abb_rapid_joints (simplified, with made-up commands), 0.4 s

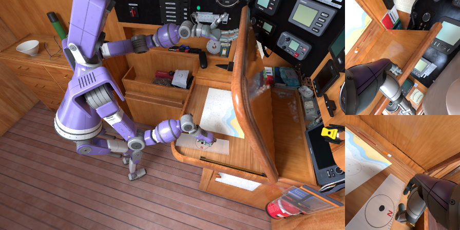R joints 36 15 21 100 -2 -76 21, 491 -440 69, 2 -3 -100, 76 -65 4, 16, tips 17 25 106, 17 69 107, 6 43 74, -10 40 66. L joints 113 -7 -53 46 57 -21 161, 744 -192 594, 42 -70 58, -63 24 74, 96, tips 15 12 123, 21 -102 125, 4 -106 125, -13 -107 121. Torso joints 409. Camera 140 -800 958, 24 57 -78, 88 -46 -6
T_ROB_R: MoveAbsJ [35.9,15.3,21.0,100.2,-2.3,-76.5,20.7], v10, fine, tool0;
T_ROB_R: g_MoveTo 16.1;
T_ROB_R: Set_thumb [16.9,25.0,106.3];
T_ROB_R: Set_index [17.2,68.7,107.1];
T_ROB_R: Set_middle [6.4,43.5,74.0];
T_ROB_R: Set_ring [-10.2,40.2,66.3];
T_ROB_L: MoveAbsJ [113.0,-6.9,-52.7,46.2,57.3,-21.3,160.9], v10, fine, tool0;
T_ROB_L: g_MoveTo 96.0;
T_ROB_L: Set_thumb [15.0,12.3,123.0];
T_ROB_L: Set_index [21.0,-102.4,124.8];
T_ROB_L: Set_middle [4.1,-106.1,125.1];
T_ROB_L: Set_ring [-12.6,-106.8,121.4];
Set_torso [408.5];

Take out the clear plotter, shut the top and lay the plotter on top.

T_ROB_R: MoveAbsJ [35.1,13.0,17.0,94.8,-4.8,-71.6,24.9], v150, fine, tool0;
T_ROB_R: g_MoveTo 15.8;
T_ROB_R: Set_thumb [17.6,25.2,106.3];
T_ROB_R: Set_index [17.2,68.8,107.2];
T_ROB_R: Set_middle [5.7,43.5,74.2];
T_ROB_R: Set_ring [-10.2,40.2,66.4];
T_ROB_L: MoveAbsJ [112.8,-7.2,-52.9,45.8,58.3,-19.9,159.6], v20, fine, tool0;
T_ROB_L: g_MoveTo 85.8;
T_ROB_L: Set_thumb [15.0,12.0,123.1];
T_ROB_L: Set_index [22.0,-92.4,126.8];
T_ROB_L: Set_middle [4.1,-105.5,125.3];
T_ROB_L: Set_ring [-12.7,-106.7,122.1];
Set_torso [409.7];
